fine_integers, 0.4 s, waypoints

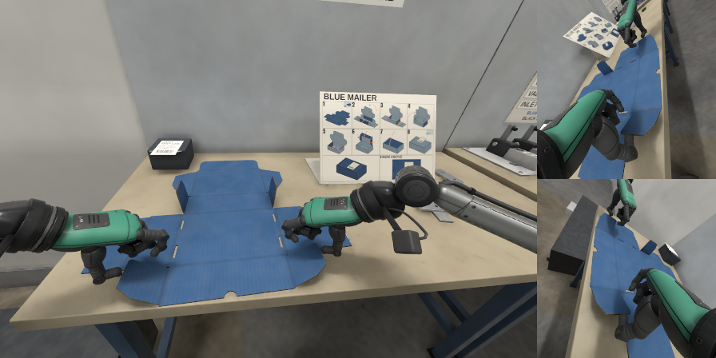R 488 -159 36, 8 11 -99, 45 88 13, 29, tips 15 16 107, 16 77 108, 6 43 74, -10 40 66, -22 39 60. L 486 158 38, 7 -11 -99, -46 88 -13, 28, tips 14 -17 106, 16 -78 107, 6 -43 74, -10 -40 66, -21 -39 59. Base. Camera 222 -16 378, 83 -16 -53, -16 -99 5
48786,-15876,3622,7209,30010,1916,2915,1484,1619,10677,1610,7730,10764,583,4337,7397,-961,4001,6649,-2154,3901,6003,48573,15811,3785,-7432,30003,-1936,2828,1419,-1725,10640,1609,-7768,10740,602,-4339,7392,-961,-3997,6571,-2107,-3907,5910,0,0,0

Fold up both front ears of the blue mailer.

49163,-17262,3259,8168,29547,2899,2360,2012,2054,10412,1606,7740,10768,582,4338,7389,-961,4002,6658,-2141,3901,6009,48905,17303,3440,-8237,29514,-2947,2498,2038,-1986,10498,1601,-7745,10741,604,-4338,7382,-967,-4011,6631,-2090,-3904,5903,10,0,-2
